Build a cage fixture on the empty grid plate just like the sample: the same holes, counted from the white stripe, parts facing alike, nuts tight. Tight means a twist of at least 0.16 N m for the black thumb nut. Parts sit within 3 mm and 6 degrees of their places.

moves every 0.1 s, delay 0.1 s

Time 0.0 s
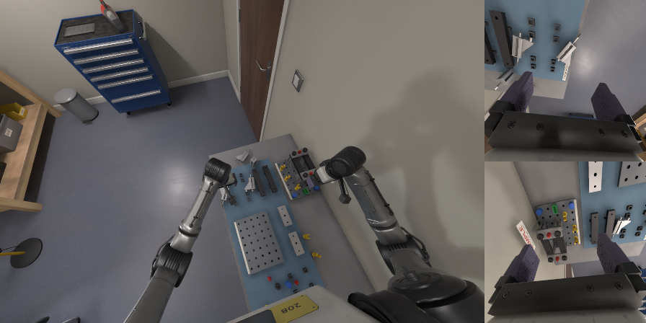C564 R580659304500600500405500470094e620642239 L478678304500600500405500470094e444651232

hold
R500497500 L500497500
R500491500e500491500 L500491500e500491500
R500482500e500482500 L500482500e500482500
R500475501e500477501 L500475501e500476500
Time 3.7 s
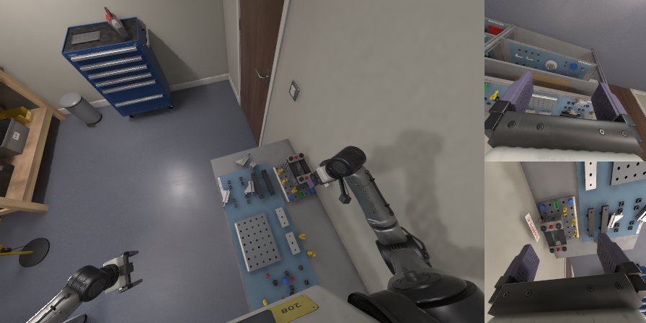C564 R575657304500600500405500469094e616640240 L386692222517598507463500593094e362592161

L461507461501519498500
L466506466500517498500
L473505474500514498500
L485503486500508499500
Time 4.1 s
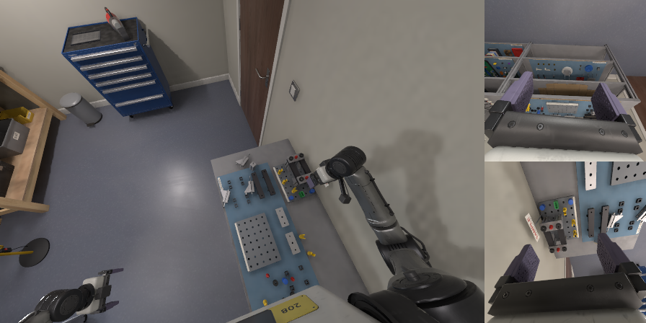C564 R575657304500600500405500469094e616640240 L371694207521598503488500599094e359581161

hold
hold
hold
R497502500500499501500
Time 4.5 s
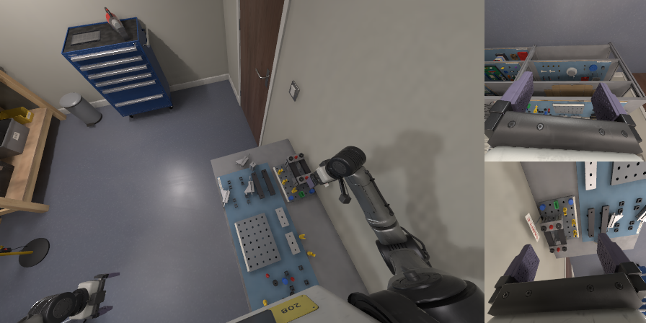C564 R575657304500600500405500469094e616640240 L368695204522598502492500600094e359580161

R487509499500496503500
R469521495500491507500e491507497
R450532490500486511500e487510495
R436537484500482515500e483512494
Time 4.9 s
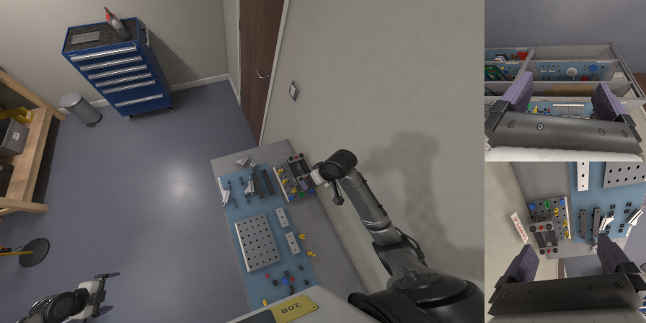C564 R567663303493600500408494461094e614641239 L368695204522598502492500600094e359580161

R431536480500482517500e481513493
R437530478500484516500e483512493
R453521481501489512500e487508495
R474510489501494507500
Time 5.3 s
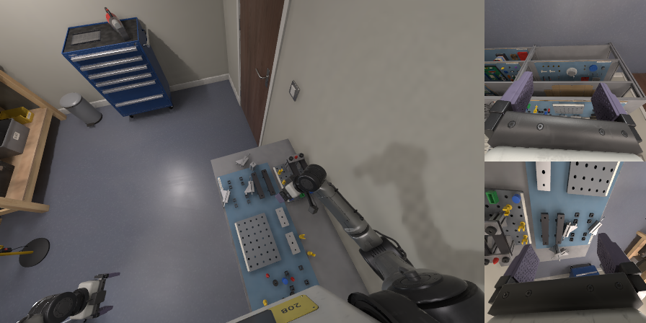C564 R541677295473596495423475441094e607647237 L368695204522598502492500600094e359580161

R491503496
hold
hold
hold
B500500497
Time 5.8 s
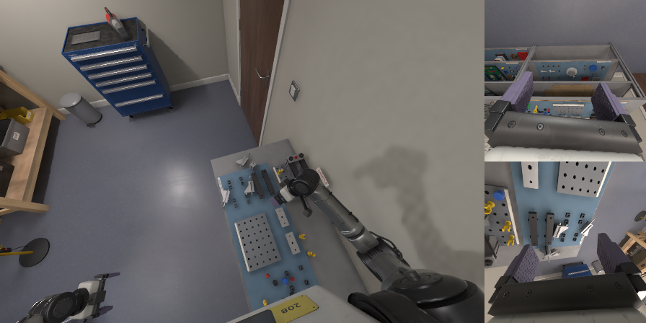C564 R536678293469595495426473438094e605648236 L368695204522598502492500600094e359580161

B501500491
B503500484
B504500477
B505500469
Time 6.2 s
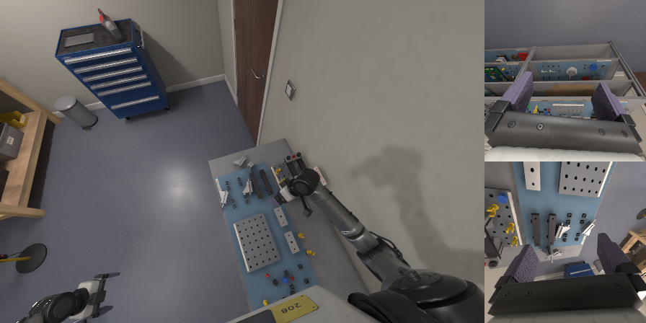C564 R537678293469595495426473439094e605648236 L368695206522598502493500600094e359580162

B507500462
R500500500 B508501456
B509501450
B510501444
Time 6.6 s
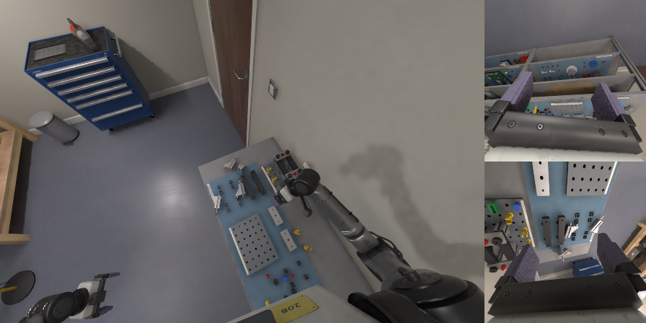C564 R542678292469595496425473440094e609647234 L372695207522598501495500600094e363579161

B512502439
B513503434
B514504429
B515504425
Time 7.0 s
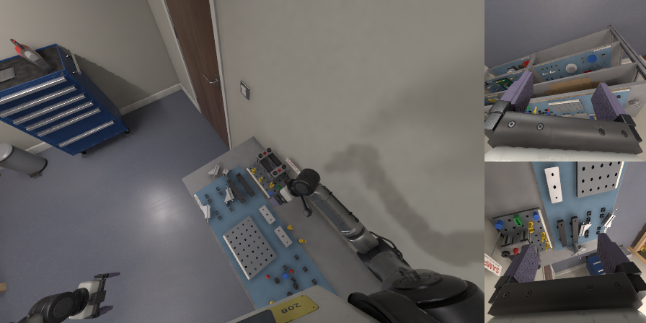C564 R544680292469595496424473441094e611649235 L374697209522598501495500600094e365581162

B516505421
B516507418
B516509416
B517510414
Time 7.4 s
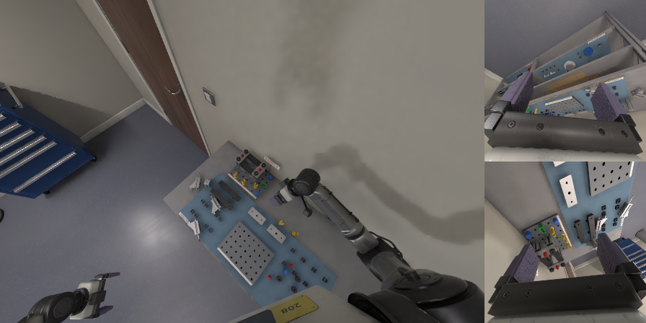C564 R542679293469595496424473441094e608648236 L371696210522598501496500600094e362581163

B517511412
B516512411
B515513411
B514514412
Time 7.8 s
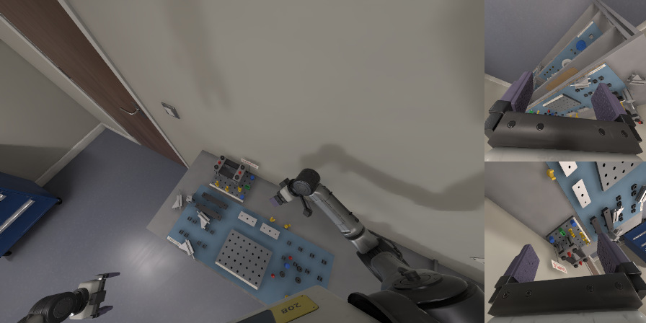C565 R542680291469595496424473441094e608650235 L371697208522598501495500600094e363582160

B513515413
B512515415
B511515417
B509515420
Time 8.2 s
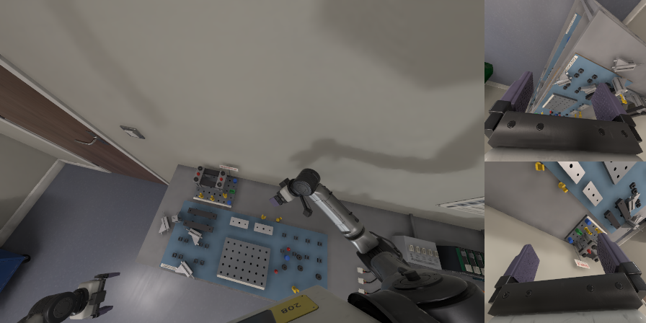C564 R543680291469595496424473441094e610649234 L372696208522598501496500600094e364581161

B507515423
B506514427
B505513431
B504512437
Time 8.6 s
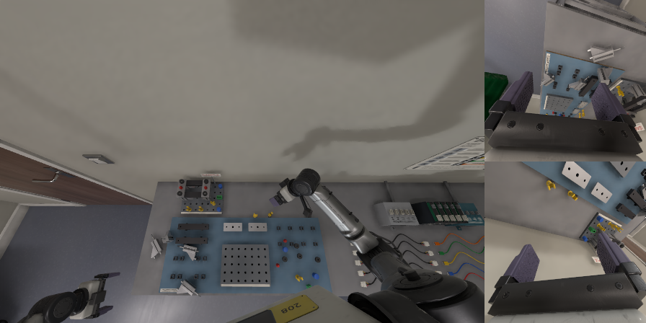C564 R541679295469595496425473440094e608649238 L371696210522598501494500600094e363581163

B503511442
B502510448
B501508453
B501507460
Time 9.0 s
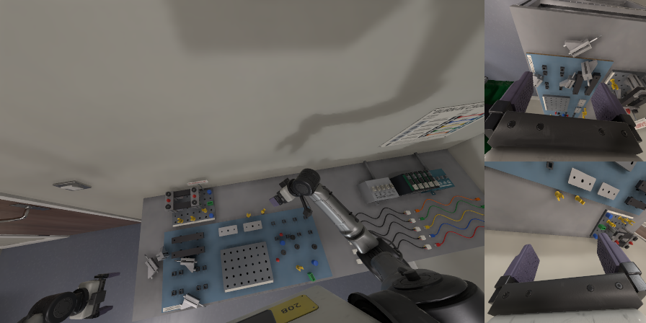C564 R543681292469595496425473439094e611650235 L374698205522598501494500600094e365583160

B501506467
B500505474
B500503480
B500502488
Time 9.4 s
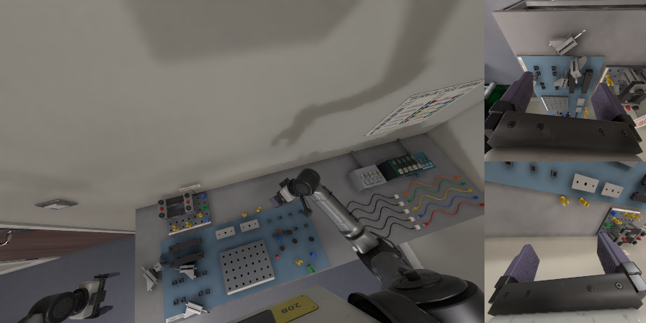C564 R537681294469595496425473440094e604651236 L367698208522598501494500600094e358583165

hold
hold
hold
hold
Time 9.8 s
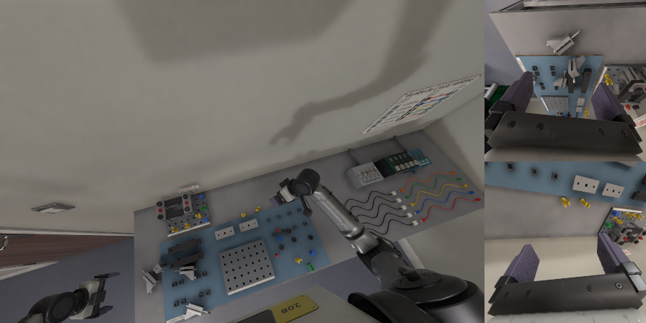C564 R536681294469595496425473439094e604650236 L367698208522598501493500600094e358583165

hold
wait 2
R501501501502498499500
R501501501504496498500e508494505
R502502501505494497500e514490509
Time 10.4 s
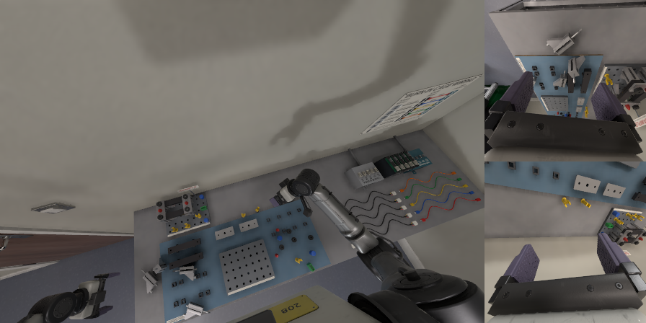C564 R537681295470595497426475437094e604650236 L367698208522598501493500600094e358583165

R504503502507493497500e518487511
R506504501508491496500e521485512
R508505500509488496500e524481514
R510506499510486495500e526477516
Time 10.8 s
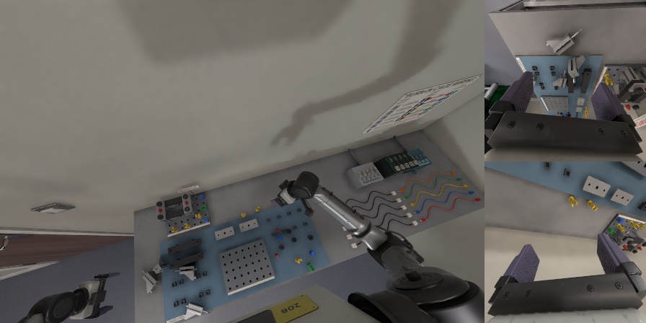C564 R538683295475597503433485427094e611645240 L367698208522598501494500600094e358583165

R513507497511485494500e528472517
R517508494510484494500e530468517
R521509491509482494500e531463517
R526509488508481494500e531460516
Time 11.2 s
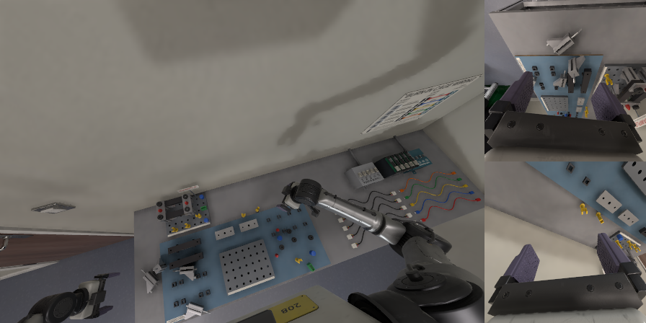C564 R544686293482597513451502413094e623634247 L367698208522598501494500600094e358583165

R531509484507480494500e531455515
R537508481506480495500e529451513
R542505478504480495500e527448511
R546503475502481494500e524447509
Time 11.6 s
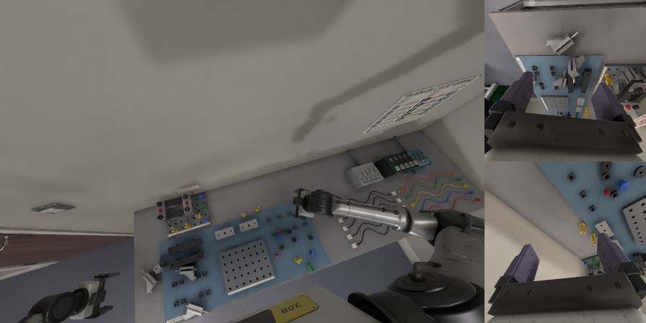C564 R558689286485597518478515404094e635616253 L367698208522598501493500600094e358583165

R548500472500482494500e522445507
R550496470499484495500e518444504
R552493468497485496500e515444501
R551489467496487496500
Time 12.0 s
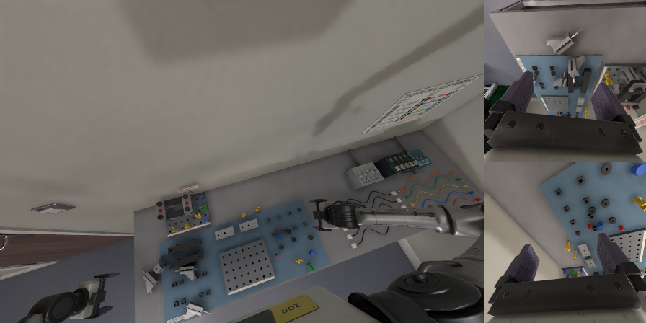C564 R578689274489598515504516401094e644594256 L367698208522598501493500600094e358583165

R548486467495489496500
R545484467495491497500
R541483468495493498500e504455493
R536482470495494498500e502462490
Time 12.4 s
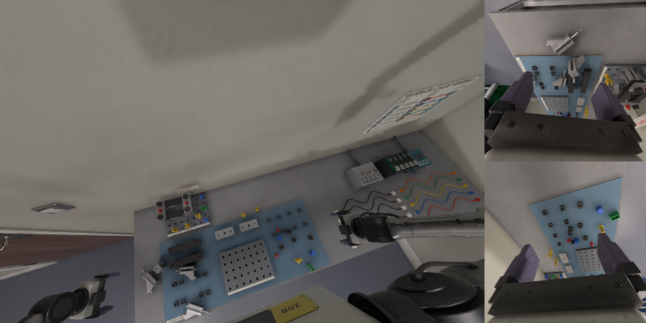C564 R595684262491599508518509402094e648572255 L367698208522598501494500600094e358583165

R530482474495496499500
R524484477496497499500
R519487481497498499500
R513490486497498499500
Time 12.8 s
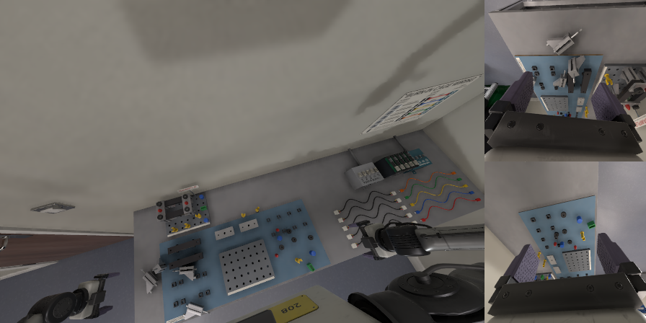C564 R609675250493600501525502403094e648557252 L367698208522598502493500600094e358582165

R508494491
R504497496
hold
hold
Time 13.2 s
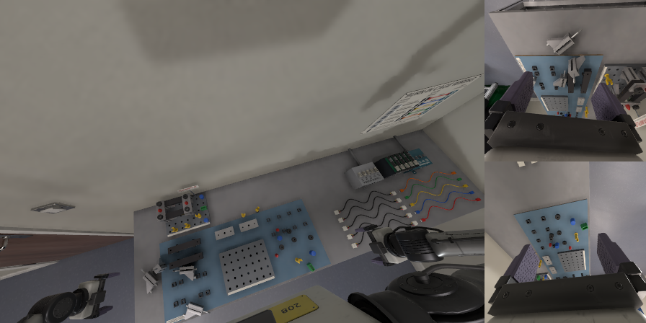C564 R612673246494600498527500404094e648552251 L367698208522598501493500600094e358582165

hold
R498500500500500500460 L500499500500500500460
R491497500500500500460 L501495501500502499460
R482497501500500500460 L502493501500505498460
R472512503500500499500 L502507502500510496460
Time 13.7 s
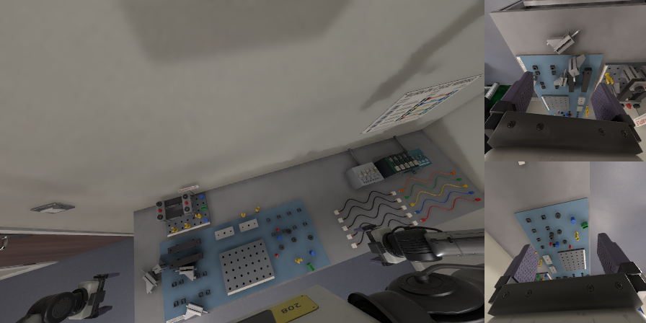C564 R610672247494600498527500404094e648552251 L368696208523597501495500600088e357582165

R464530503500500499460 L503525503500514495460
R459541503500500499460 L505537503500516494500
R459542503501500499466 L504539503499516494500
R459541503501500499500 L504540503498516494500
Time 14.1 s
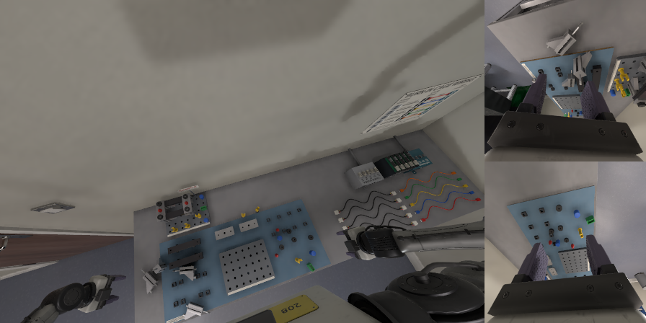C564 R595685248495600498527500404058e648571254 L369707209530595496515500599052e360593164

R459541503 L504541503498517494500
R459541504500500499500e478564508 L504540503498517494500
R460541503500499498500 L504540503498516494500
R460541504 L504539503498516495500
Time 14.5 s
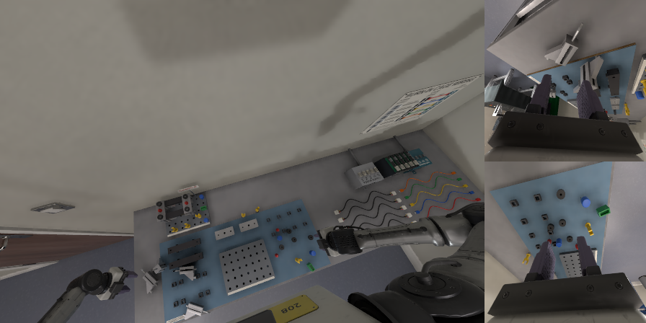C564 R578702249496600499527500404038e642599256 L371724210537592485538500592043e368615168

R460542502500500499500 L504538503497515495500
R459541503501500499500 L503532502497512497500
R459541504501500499500 L501526502499508498500
R459540503 L499515500
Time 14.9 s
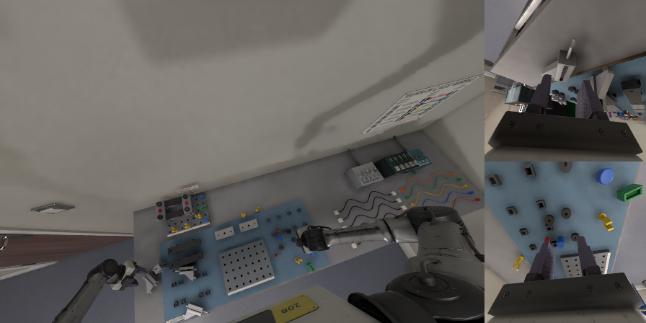C564 R561720251498600500528500404038e629622258 L372738211539589474555500583043e377631179

R461540503500500499500 L500506500500501500500
R468535502
R478528501
R490516501
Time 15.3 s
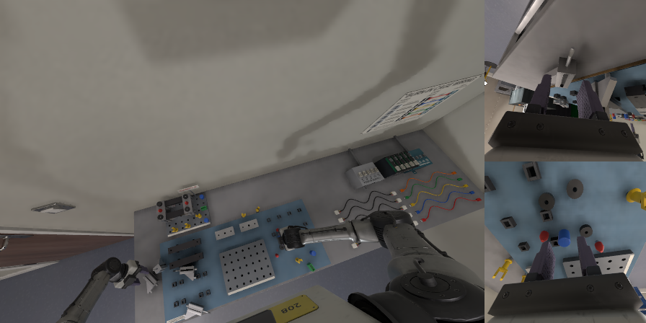C564 R547735252500600500528500404038e613639257 L372741211539588474557500582043e380634182

hold
hold
R501500500
R501502499 L499501500
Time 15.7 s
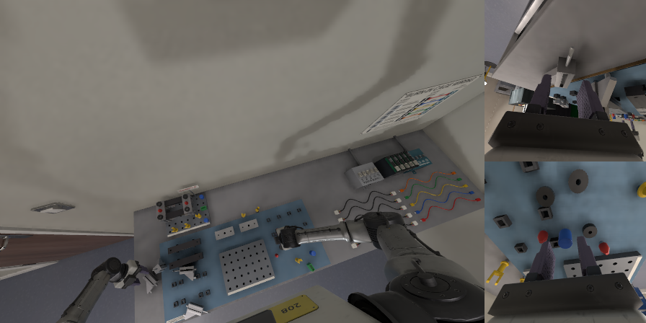C564 R545738252500600500527500404038e609641257 L372741211539588474557500582043e380634182

R500508499 L499510500
R500515500 L500519500
R500519500 L501524500
R500517500 L500521500
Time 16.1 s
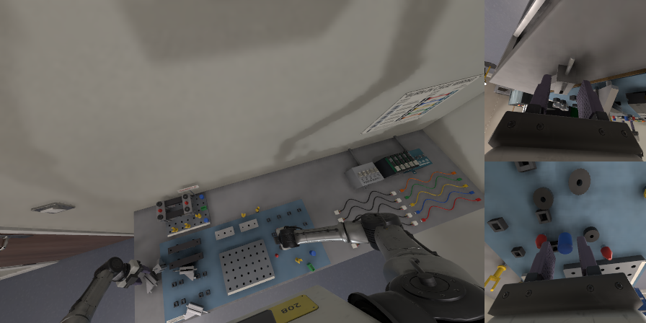C564 R545742252500600500527500404038e608643256 L372746211539588474557500582043e383637185

R499510500 L499513500499501501500
hold
hold
R500500499500500499462 L500500499500500500460
